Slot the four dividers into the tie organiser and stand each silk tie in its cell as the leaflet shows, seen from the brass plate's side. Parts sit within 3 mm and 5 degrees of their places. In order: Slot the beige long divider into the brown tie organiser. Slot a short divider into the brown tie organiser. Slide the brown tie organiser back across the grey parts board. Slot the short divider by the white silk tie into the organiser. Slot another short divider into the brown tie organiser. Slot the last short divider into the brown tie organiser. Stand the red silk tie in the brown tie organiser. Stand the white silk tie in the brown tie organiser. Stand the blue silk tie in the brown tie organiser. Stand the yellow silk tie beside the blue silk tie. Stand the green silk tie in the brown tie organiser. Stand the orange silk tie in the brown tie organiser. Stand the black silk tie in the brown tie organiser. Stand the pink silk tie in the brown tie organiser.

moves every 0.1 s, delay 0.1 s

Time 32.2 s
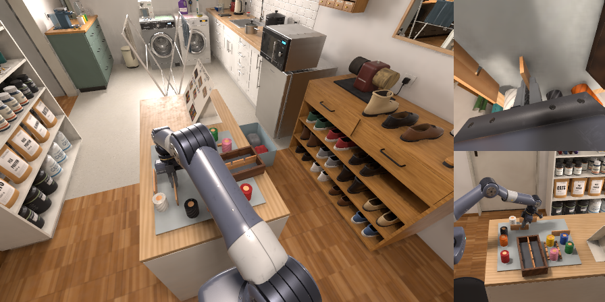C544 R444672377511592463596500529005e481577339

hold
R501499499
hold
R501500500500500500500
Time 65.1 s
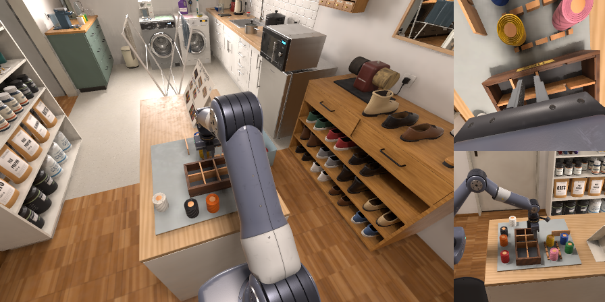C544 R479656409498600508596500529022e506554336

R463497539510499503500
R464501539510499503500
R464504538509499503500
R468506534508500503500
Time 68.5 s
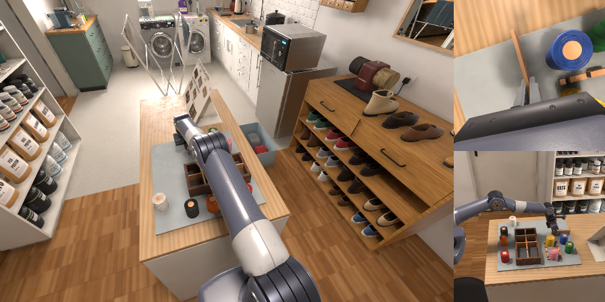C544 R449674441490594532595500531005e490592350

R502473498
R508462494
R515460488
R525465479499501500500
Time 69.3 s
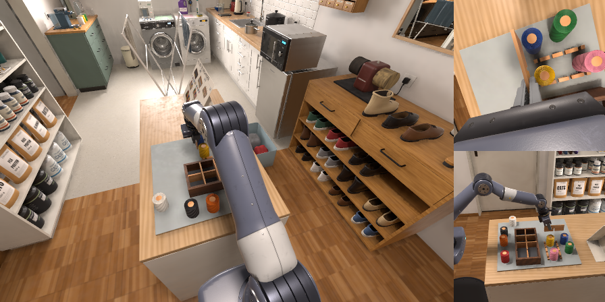C544 R465652427490595531595500530005e500562340

R541494466
R541496466
R541498467498500499500
R541500467
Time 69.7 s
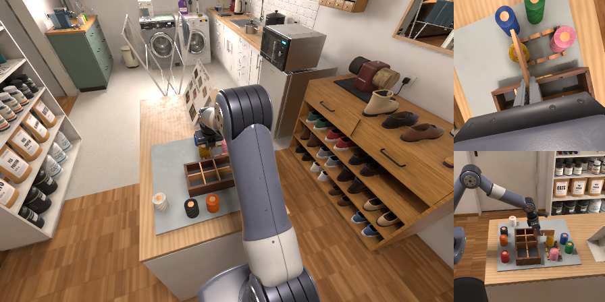C544 R481650414491595530596500529005e509548331

R540502467
R536504470499501500500
R533506473
R526507478499500499500
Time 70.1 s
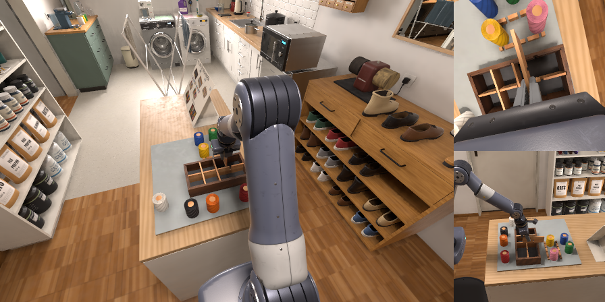C544 R500651399492596528596500528005e517540323

R520507484499500499500
R513508490
R507507495
R503504497
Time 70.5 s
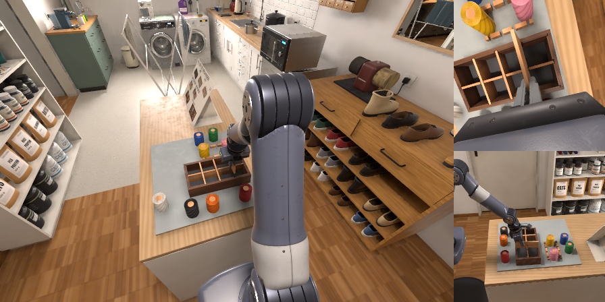C544 R507655393492596527596500528005e521538321

hold
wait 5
R500500500
hold
hold
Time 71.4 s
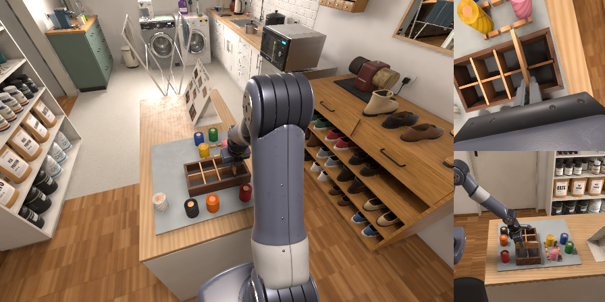C544 R507656393492596527596500528005e521538321

R500499499
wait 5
R500501499
R500502499
R500503500
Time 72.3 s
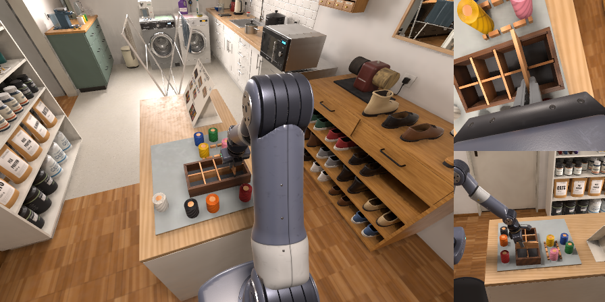C544 R507656393492596527596500528005e521538321

R500503500
R500503500499500500500
R501503499498500500500
R501503499498500500500
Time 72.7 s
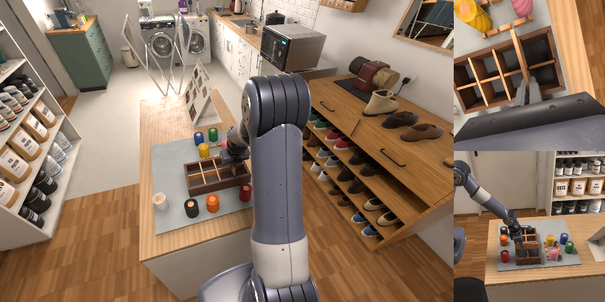C544 R507658393492596526596500528005e521539322

R501502499
R500502500499500499500
R500502501
R500501502
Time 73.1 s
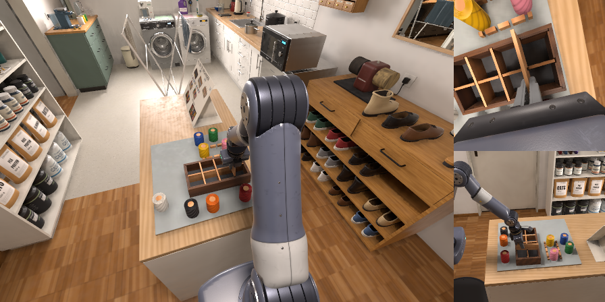C544 R507659393493597524596500528005e521540324

R500501501502500501500
R500503500504500502500
R500503499506500502500
R501503499505500501500
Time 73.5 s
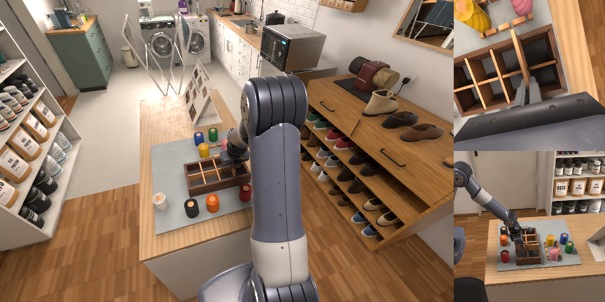C544 R507660394492596528596500528005e521540324

R501502498503500501500
R501503498502500501500
R501503499
R501504499
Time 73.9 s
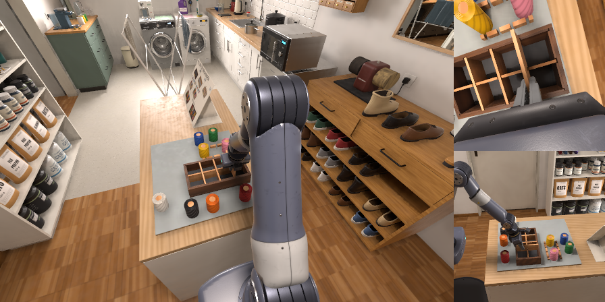C544 R507662393490594532596500529005e521540324

R501505499
R500505499
R500504499
R500504499
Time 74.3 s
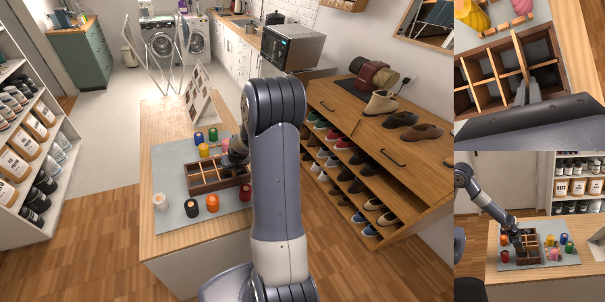C544 R507664393490594532596500529005e521541325

R501505499
R501505499
R501504499
R500504499
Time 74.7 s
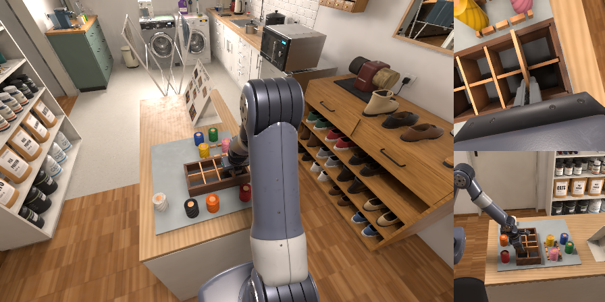C544 R507666393490594532596500528005e521542327

R500504499
R501505499
R501505499
R501504499
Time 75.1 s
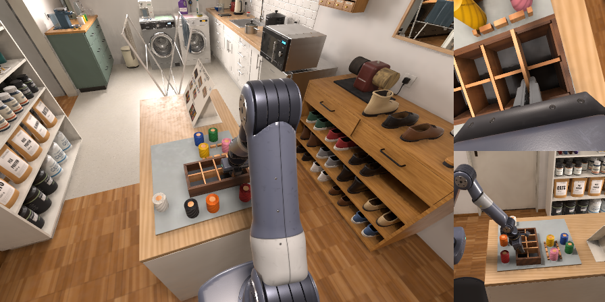C544 R507668393490594532596500529005e520543328

R500504499
R500505499
R501505499
R501503499
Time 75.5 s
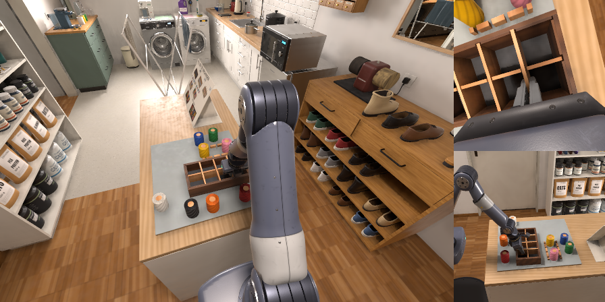C544 R507671393490594532596500529005e520545330

hold
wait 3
R500500499500500500517
hold
hold
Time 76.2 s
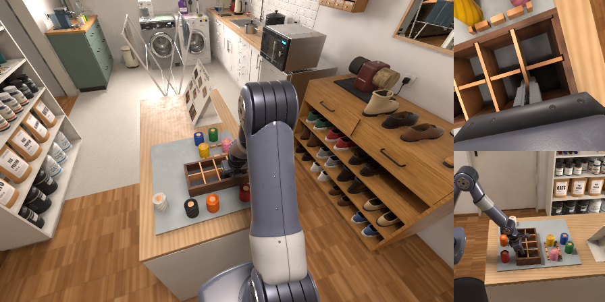C544 R507671393490594532596500529005e520545330

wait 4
R501499499
hold
hold
R500486500
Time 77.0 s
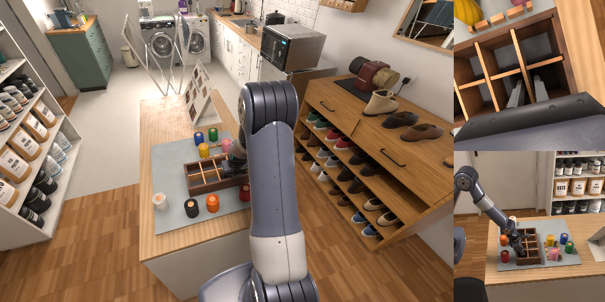C544 R507671393490594532596500529022e520545330

R502474497499499499540
R509469483495493496540
R517472469489487493540
R522480461486484492533
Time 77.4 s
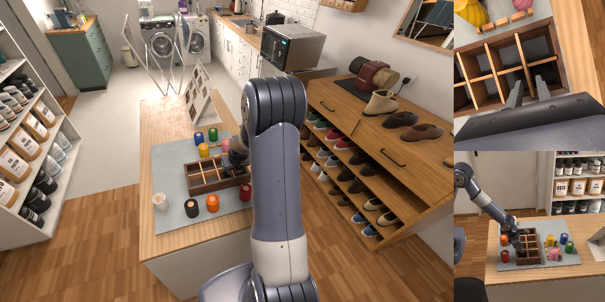C544 R509663390492596528594498533033e522540323

R523489459485484493500
R520496464486486494500
R516500472489489496500
R510503480493493498500
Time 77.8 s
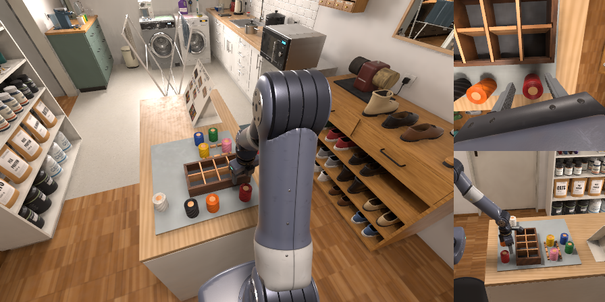C544 R518657374498600507584498554066e525535316

R506504488497497499500
R503503495499499499500
hold
hold
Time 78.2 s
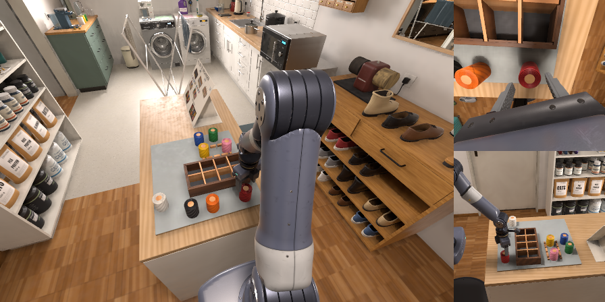C544 R521658368500600501580499560066e526534316

hold
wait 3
R501506499
R502512498
R502515498
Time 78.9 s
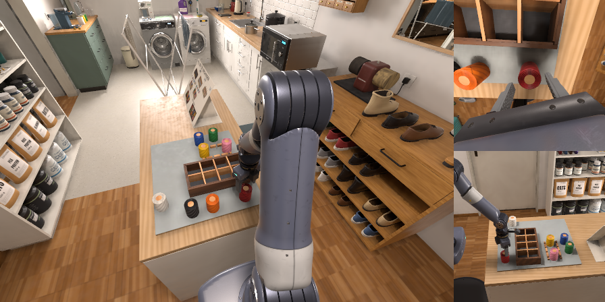C544 R521660368500600501580499559066e525535316

R501514499
R500511500
R500508500
hold
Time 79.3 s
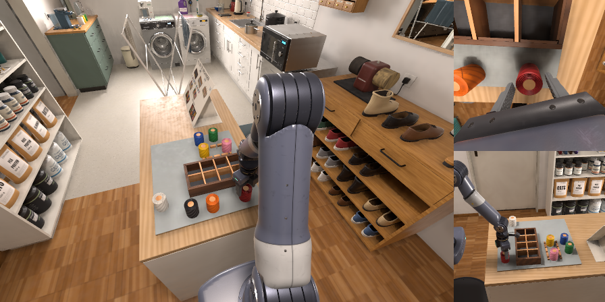C544 R521666368500600500580500559066e525538321

hold
R501499499500500500478
hold
hold
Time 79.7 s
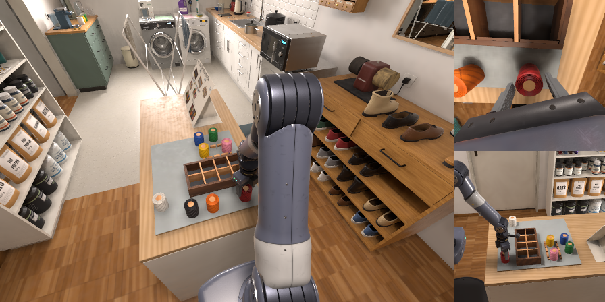C544 R521666368500600500580500559060e525538322

R500500500
hold
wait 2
R500500500500500500504
hold
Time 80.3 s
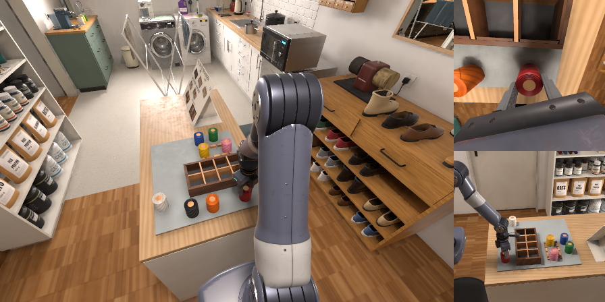C544 R521666368500600500580500560050e525538322

hold
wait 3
R500489499
R500477501
R499466505500498500500
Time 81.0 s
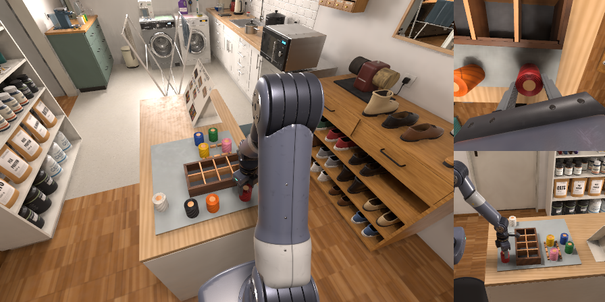C544 R521665368500600500580500559050e525537320

R498462513500495500500
R495467525500490500500
R493477535500487500500
R492488538500487500500
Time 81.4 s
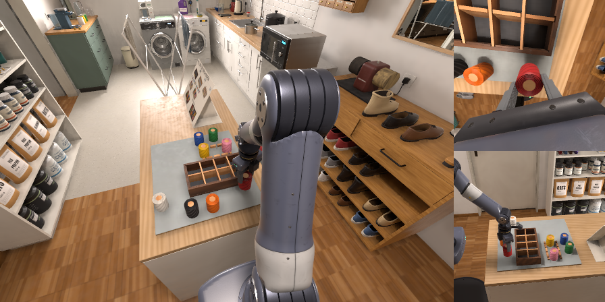C544 R520650374500600500575499566050e525533314

R493495536500488500500
R495500528500490500500
R496503522501492500500
R497505514501496500500
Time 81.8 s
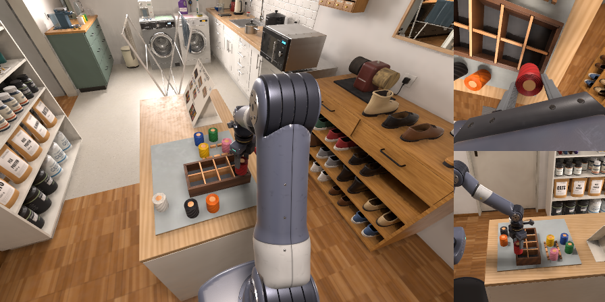C544 R517647389501600500562500579050e524539322

R499505508500498500500
R500503503
hold
hold
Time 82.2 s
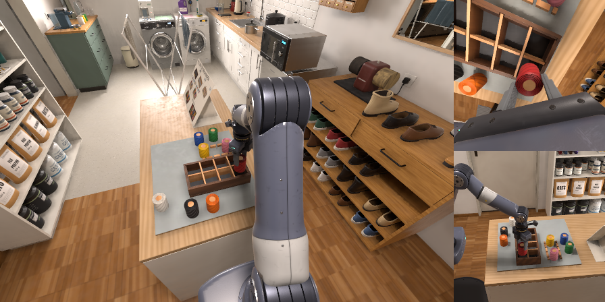C544 R516649394501600500558500581050e523541326

hold
hold
R501499498
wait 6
R500507500
